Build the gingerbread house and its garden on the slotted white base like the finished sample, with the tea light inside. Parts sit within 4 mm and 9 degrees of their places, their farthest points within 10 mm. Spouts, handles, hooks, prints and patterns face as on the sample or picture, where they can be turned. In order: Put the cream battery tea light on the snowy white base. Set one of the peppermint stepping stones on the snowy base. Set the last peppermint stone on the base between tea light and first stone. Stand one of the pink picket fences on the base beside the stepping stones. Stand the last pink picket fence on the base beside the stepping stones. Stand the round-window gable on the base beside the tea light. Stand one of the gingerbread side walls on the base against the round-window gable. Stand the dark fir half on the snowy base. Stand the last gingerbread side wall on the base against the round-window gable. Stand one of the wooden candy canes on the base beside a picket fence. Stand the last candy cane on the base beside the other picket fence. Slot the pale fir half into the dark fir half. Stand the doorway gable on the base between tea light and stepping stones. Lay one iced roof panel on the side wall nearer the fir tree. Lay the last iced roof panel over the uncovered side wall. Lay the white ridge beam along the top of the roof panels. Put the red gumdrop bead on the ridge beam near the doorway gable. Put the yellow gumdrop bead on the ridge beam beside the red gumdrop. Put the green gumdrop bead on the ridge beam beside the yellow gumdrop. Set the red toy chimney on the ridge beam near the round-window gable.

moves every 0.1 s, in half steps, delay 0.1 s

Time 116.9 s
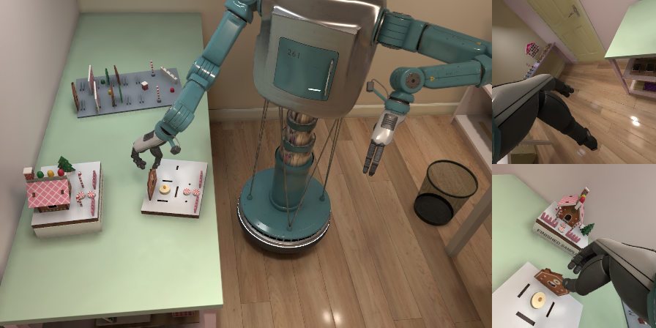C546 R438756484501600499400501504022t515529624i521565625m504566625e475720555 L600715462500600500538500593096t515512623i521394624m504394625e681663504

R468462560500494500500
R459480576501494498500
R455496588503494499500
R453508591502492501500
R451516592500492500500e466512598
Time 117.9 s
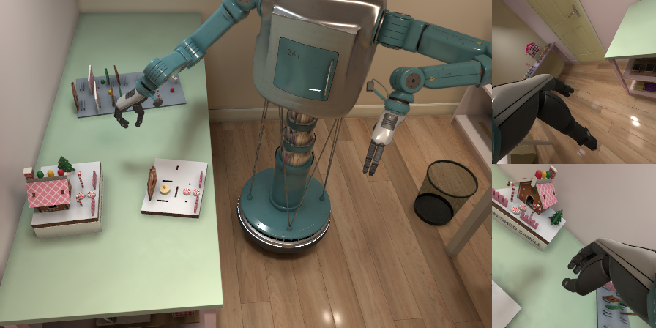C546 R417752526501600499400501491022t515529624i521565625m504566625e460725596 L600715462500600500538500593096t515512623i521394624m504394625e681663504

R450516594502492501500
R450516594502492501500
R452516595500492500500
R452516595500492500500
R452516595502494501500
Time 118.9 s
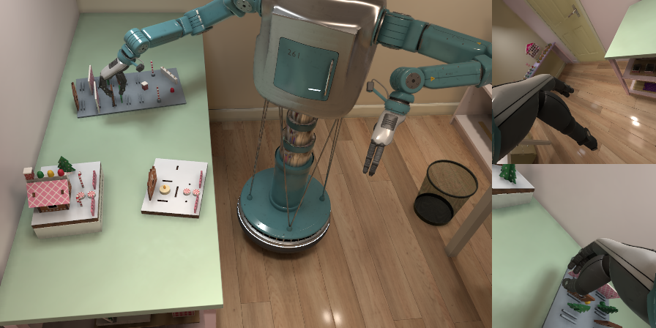C546 R391760576501600500403501477022t515529624i521565625m504566625e465716635 L600715462500600500538500593096t515512623i521394624m504394625e681663504

R457524582502494501500
R464526570500494500500
R478528545
R489526522
R498518506
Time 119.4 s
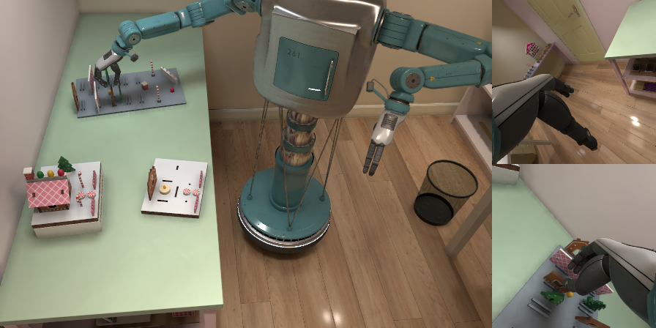C546 R381766596500600500404500472022t515529624i521565625m504566625e466713640 L600715462500600500538500593096t515512623i521394624m504394625e681662504

hold
hold
hold
hold
Rt501508498i500494498m500497499
Rt500501500i500498500m500498500
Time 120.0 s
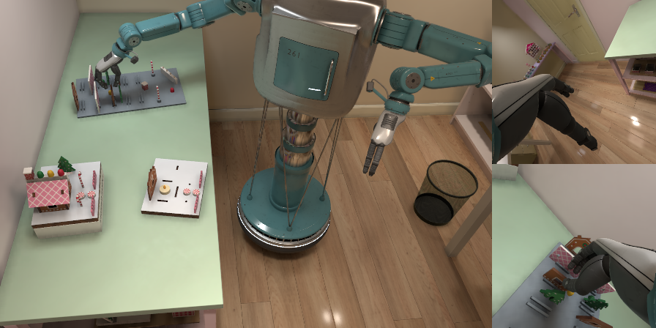C546 R381768596500600500404500472022t515529624i521565625m504566625e467713640 L600715462500600500538500593096t515512623i521394624m504394625e681662504

Rt500506499i500497499
Rt501517494i499490497m500495498
Rt500498500i500501500m500500501
Rt501508498i500494499m500496499
Rt499490504i500506502m500501501
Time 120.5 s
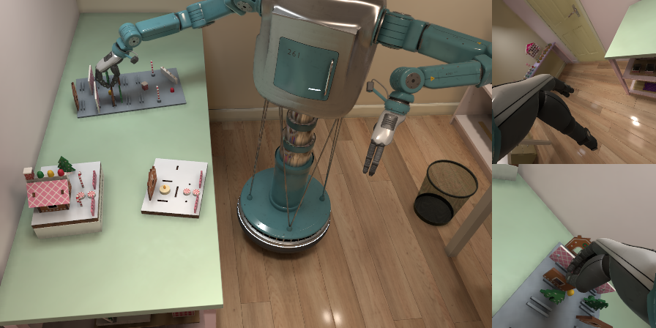C546 R381768596500600500404500472007t516539621i521559623m504562625e467713640 L600715462500600500538500593096t515512623i521394624m504394625e681662504

R500508500t500503500i500498500m500498499
R499524502502498501500t499492503i500505502m500502501
R499534502
R500534500
R500526500
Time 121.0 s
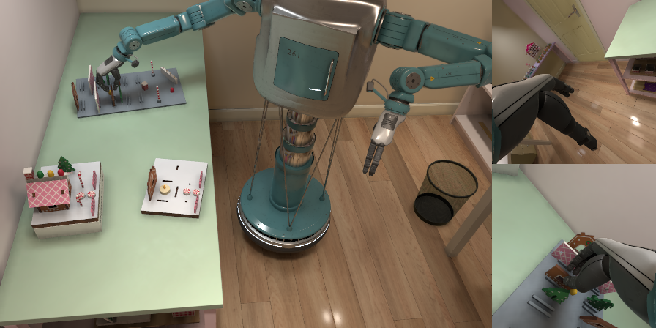C546 R381774597500600501404500471014t515533624i521562625m504562625e467714638 L600715462500600500538500593096t515512623i521394624m504394625e681662504

hold
R500504500
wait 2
Rt500504500i500497500m500498500
Rt500507500i500494500m500495500
hold
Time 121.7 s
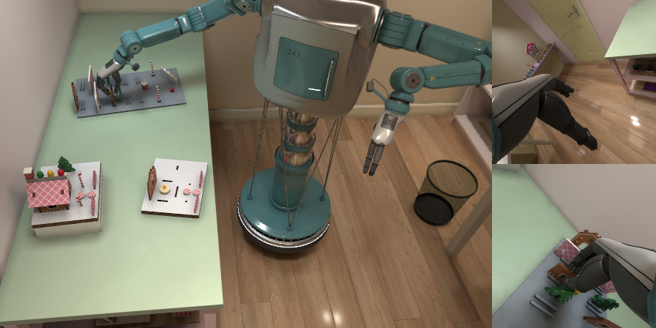C546 R381776597500600501404500471015t515532625i521562626m504562625e467716637 L600715462500600500538500593096t515512623i521394624m504394625e681662504

Rt500506500i500494500m500495500
Rt500506500i500494500m500495500
Rt500501499i500499499m500495500
Rt500505498i500497498m500499499
Rt501510497i500494498m500499499
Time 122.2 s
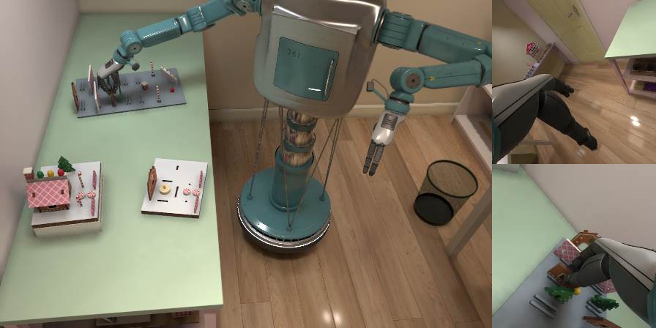C546 R381776596500600501404500471003t515538626i521556626m504556626e467716637 L600715462500600500538500593096t515512623i521394624m504394625e681662504

Rt501515495i499492497m500498498
Rt501515495i499491497
Rm500496498
hold
hold
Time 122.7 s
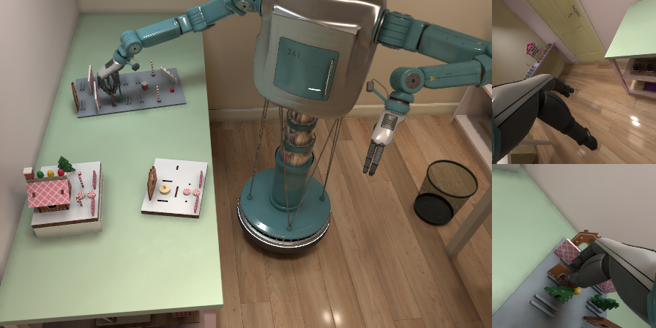C546 R381776597500600501404500471001t515540625i521555626m504556625e467716637 L600715462500600500538500593096t515512623i521394624m504394625e681662504

R500484500
R500468500
R500464500
R500468500
R500480500
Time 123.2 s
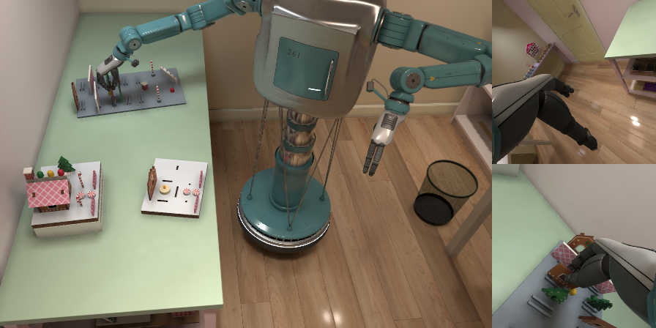C546 R381771597500600501404500471001t515540625i521555626m504556625e467714639 L600715462500600500538500593096t515512623i521394624m504394625e681662504

hold
hold
hold
R502486494
R508474486499496502500
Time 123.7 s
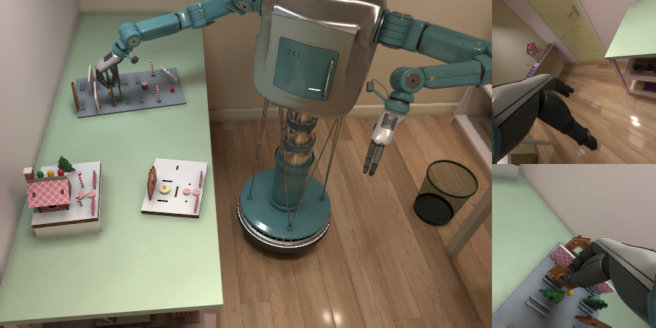C546 R381768597500600501404500471001t515540625i521555626m504556625e467713640 L600715462500600500538500593096t515512623i521394624m504394625e681662504

R523470464497490501500
R536472441497484501500
R545476423497478503500
R551480413494474504500e500502500
R555484410494472504500
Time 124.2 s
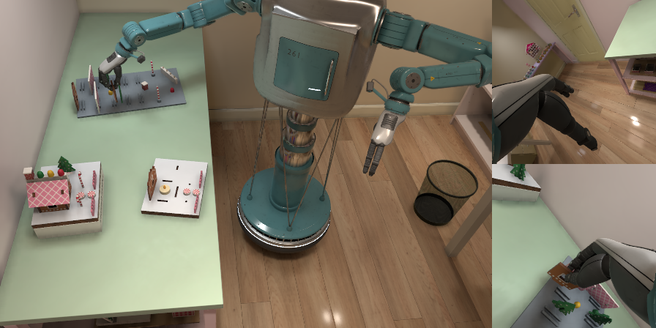C546 R389761582498600498409497459001t515540625i521555626m504556625e467713640 L600715462500600500538500593096t515512623i521394624m504394625e681662504

R555484410495472502500
R554482407495474502500
R554484407493474502500
R553484409492474503500
R553484409494472504500
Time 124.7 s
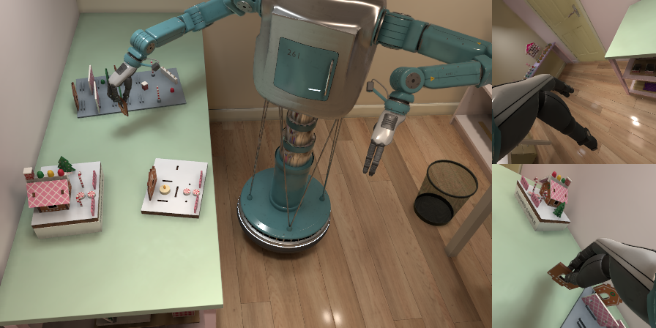C546 R403757558496600492422492438001t515540625i521555626m504556625e465714637 L600715462500600500538500593096t515512623i521394624m504394625e681663504

R553484409494472504500
R553484409495474502500
R556484408495474502500
R553482409494474504500
R553484409492472503500
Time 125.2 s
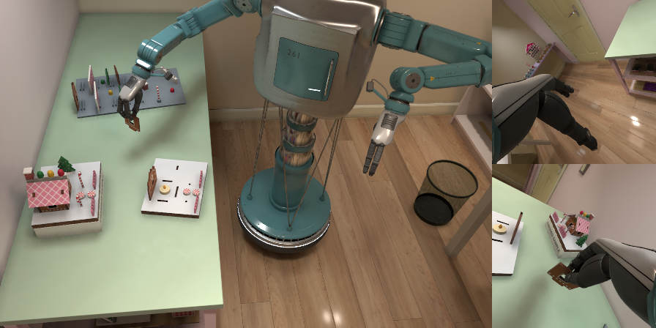C546 R417752533495599487440486421001t515540625i521555626m504556625e459715628 L600715462500600500538500593096t515512623i521394624m504394625e681663504

R553484409493472502500
R553484409495474502500
R553482409494474504500
R555484410492474503500
R556484408492472503500
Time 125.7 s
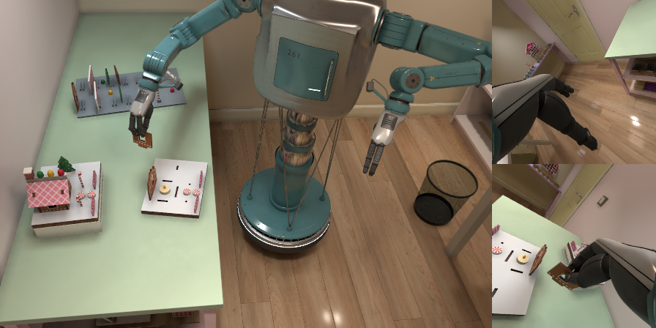C546 R431748508495598481461480410001t515540625i521555626m504556625e455717612 L600715462500600500538500593096t515512623i521394624m504394625e681663504

R553484409495472502500
R553486409495474502500
R551498413494476504500
R547512420494476504500
R537534439495482502500
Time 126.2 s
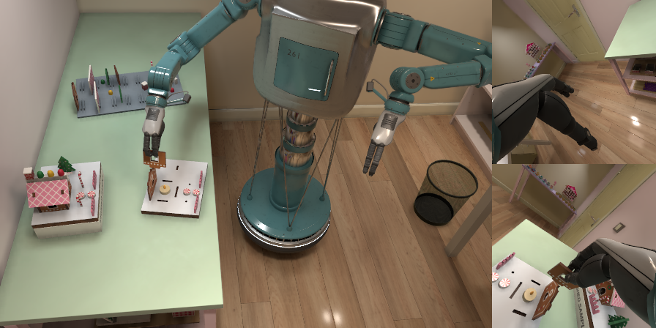C546 R444745486497597476482476405001t515540625i521555626m504556625e456720591 L600715462500600500538500593096t515512623i521394624m504394625e681663504

R525554458496488500500
R513566477497492501500t502513496m501495498
R506566490
R503568499
R500564500
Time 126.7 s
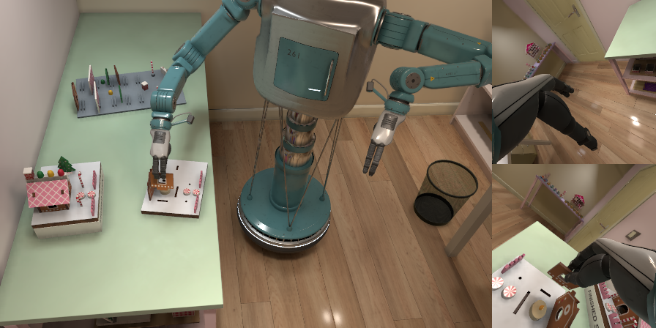C546 R450761476498596473493473404001t515540625i521555626m505556625e461724583 L600715462500600500538500593096t515512623i521394624m504394625e681663504

R499552502
R500538500
R500520500
R500506500
hold
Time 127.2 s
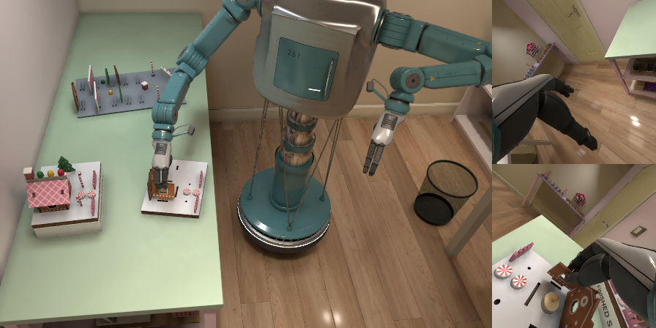C546 R450771476498596473493473404001t515540625i521555626m505556625e464726582 L600715462500600500538500593096t515512623i521394624m504394625e681663504

hold
R494504500
R489508500
R491510501502500501500
R496512500
R500510500
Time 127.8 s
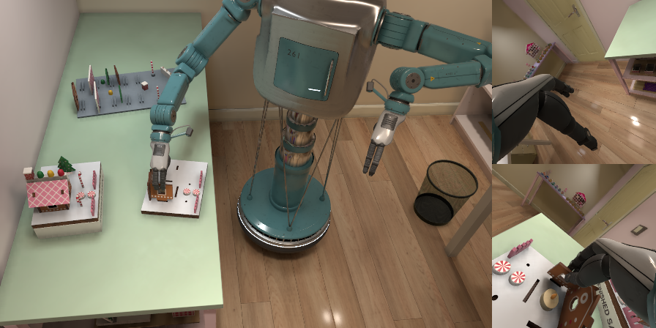C546 R448773476498596473493473404001t515540625i521555626m505556625e464726582 L600715462500600500538500593096t515512623i521394624m504394625e681663504

R500506500
R501504503
hold
R500500500504500500500
R500500496509500499500
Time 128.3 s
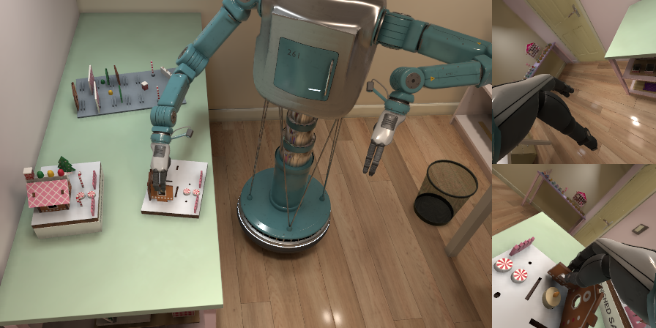C546 R448774476498597474493474404001t515540625i521555626m505556625e464726582 L600715462500600500538500593096t515512623i521394624m504394625e681663504

R500500489518500498500
R500500485524500499500
R499500480529500498500
R499502480526500499500
R499500487517500500500
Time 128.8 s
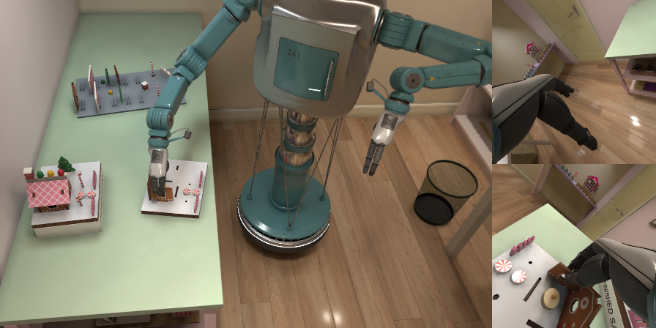C546 R448774473500600493493493401001t515540625i521555626m505556625e464722572 L600715462500600500538500593096t515512623i521394624m504394625e681663504

hold
hold
R499500502
hold
R500502500t504522491i499485494m500492496
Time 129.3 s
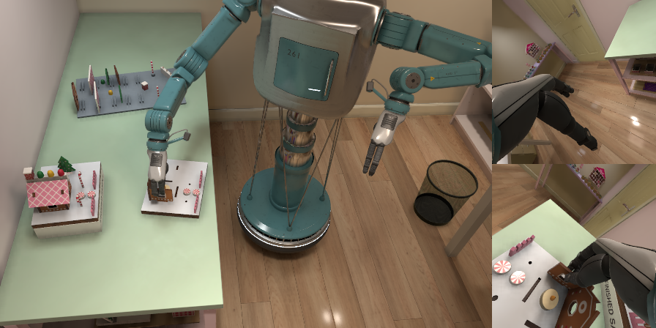C546 R448774472499600498493498400001t515540625i521555626m505556625e464720567 L600715462500600500538500593096t515512623i521394624m504394625e681663504

R500506500t505534482i498477489m500488493
R500510500t506538479i498475487m500487493
R500512500i497475487
R500510500m501487493
R500508500
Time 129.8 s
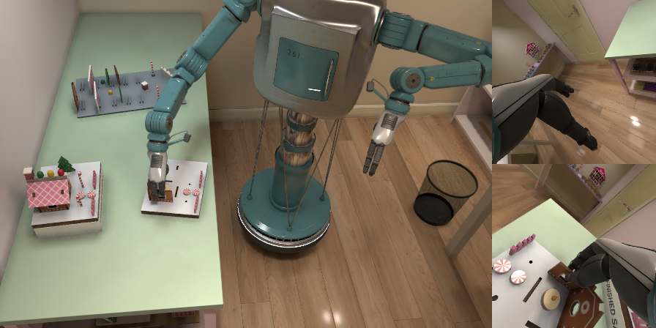C546 R448776472500600498493498400000t515541625i521555626m503555625e465720567 L600715462500600500538500593096t515512623i521394624m504394625e681663504

R500510500
R500510500502500501500
hold
hold
R499504502500500500500t503520492i498487495m501493497
R499500502t500499500i500499500m500499500
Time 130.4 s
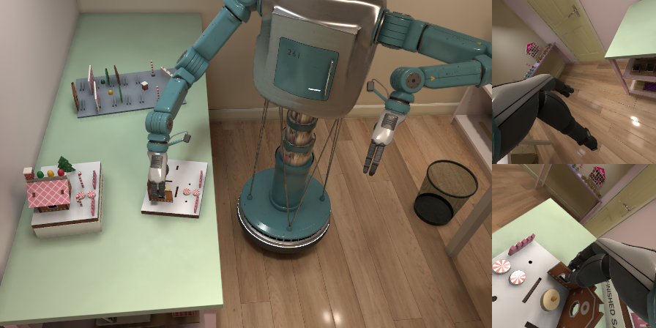C546 R448776472499600498493498400000t515541624i522555626m503555625e465720566 L601715462500600500538500593096t515512623i521394624m504394625e681663504

Ri500501500m500501500
Rt500499500i501501500m500502500
Rt500499499i500502499m500502499
Rt500498500i500503500m500503500
R500500500t500491499i500509499m500508500
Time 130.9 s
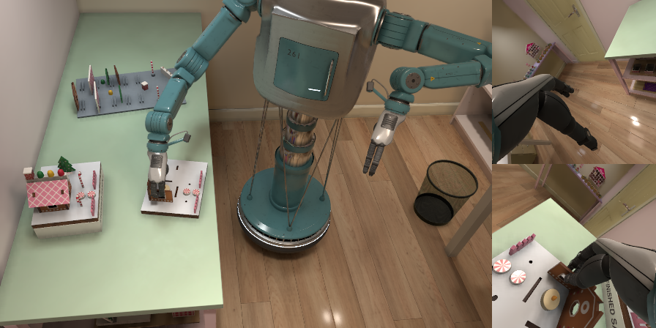C546 R448776472499600498493498400004t515538625i522557626m503558625e465720567 L600715462500600500538500593096t515512623i521394624m504394625e681663504

Rt500491500i500508500
Ri500505500
Rt500497500m501501500
hold
hold
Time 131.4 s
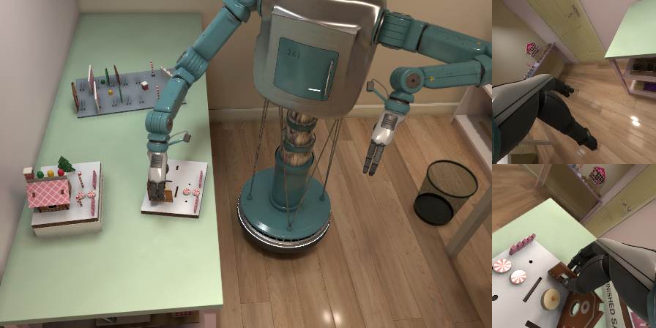C546 R448776472499600498493498400021t515529624i522565626m504565625e465720567 L600715462500600500538500593096t515512623i521394624m504394625e681663504

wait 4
R500484500
R500464500
R497444503498502499500
R494434509
R488434525501506498500
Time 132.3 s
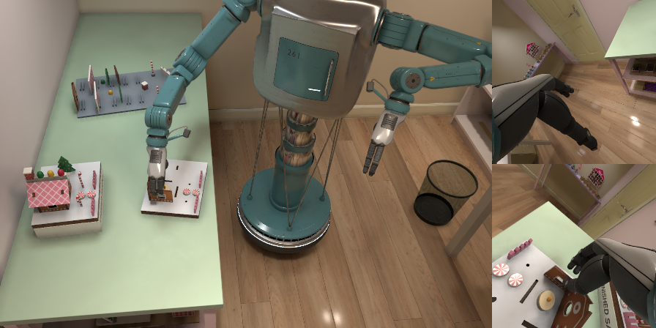C546 R448769472499600497492497400021t515529624i522565626m504565625e463719568 L600715462500600500538500593096t515512623i521394624m504394625e681663504

R478440545503512499500
R465458568500516500500
R456474584500520500500
R450492594501522498500
R447500597501524498500
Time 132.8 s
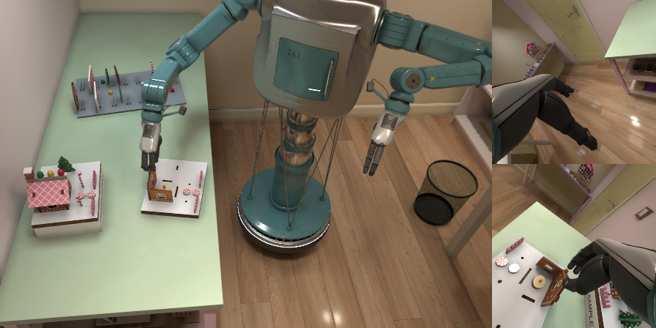C546 R441756486499600497481497402021t515529624i522565626m504565625e455718582 L600715462500600500538500593096t515512623i521394624m504394625e681663504

R448506600503524499500
R448504600503524499500
R448504600500524500500
R448506600500524500500
R448506600502524501500
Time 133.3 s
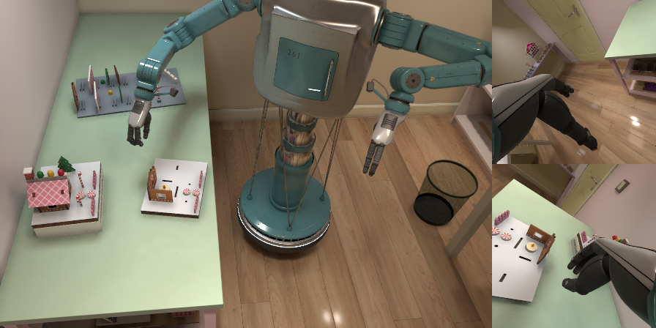C546 R428756510500600498461498408021t515529624i522565626m504565625e450713607 L600715462500600500538500593096t515512623i521394624m504394625e681663504

R446504599503524499500
R448506600501524498500
R447506602502526501500e522484569
R447506602502526501500
R447506602503524499500
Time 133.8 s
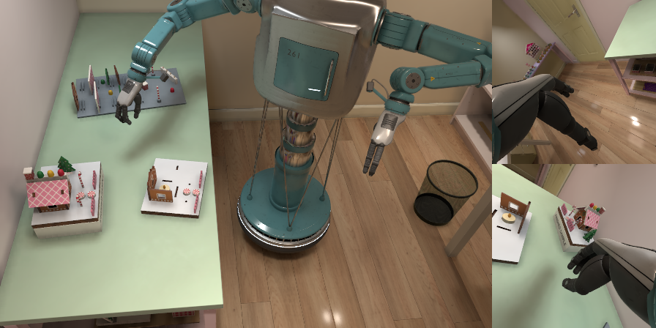C546 R413757540499600498440498420021t515529624i522565626m504565625e452705629 L600715462500600500538500593096t515512623i521394624m504394625e681663504

R447508602503524499500
R447506602502526501500
R448506600502526501500
R448506600502524501500
R448506600502524501500
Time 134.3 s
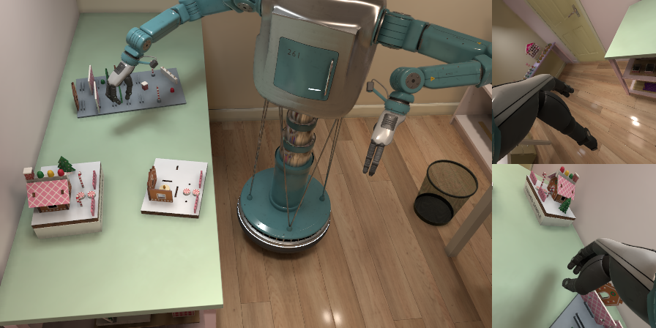C546 R399759567500600499423499436021t515529624i522565626m504565625e461705641 L600715462500600500538500593096t515512623i521394624m504394625e681663504

R448506600502524501500
R446506599500524500500
R448506600500524500500
R448504600502526501500
R448504600503526499500
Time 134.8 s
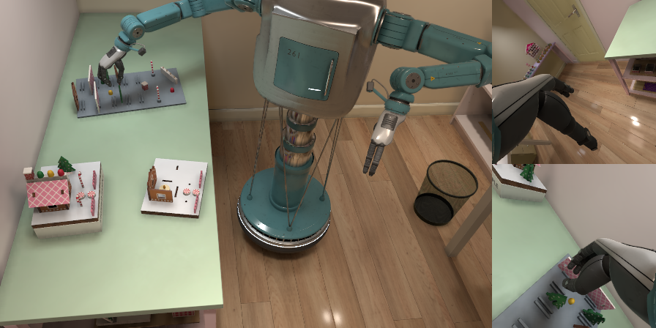C546 R386760593500600499411499454021t515529624i522565626m504565625e466705646 L600715462500600500538500593096t515512623i521394624m504394625e681663504

R448506600503524499500
R447508595502524501500
R452510589502522501500
R458516578502518501500
R471522551502512501500
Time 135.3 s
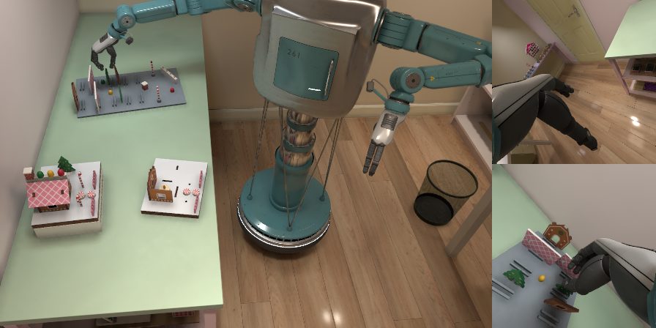C546 R372762619500600500403500475021t515529624i522565626m504565625e464703645 L600715462500600500538500593096t515512623i521394624m504394625e681663504

R486526525501508503500
R497518507
R499508502500500500500
hold
hold
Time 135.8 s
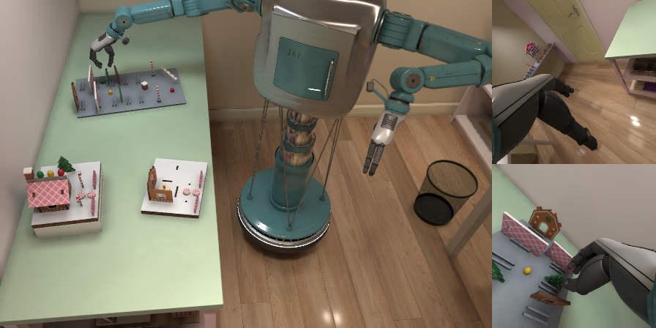C546 R369767627500600500402500481021t515529624i522565626m504565625e462704643 L600715462500600500538500593096t515512623i521394624m504394625e681662504

hold
Rt500501500i499499500
Rt501508498i499494498m500498499
Rt500502500i500498500m500499500
Rt501506499i500496499m500499500
Rt501513496i500491497m500496499
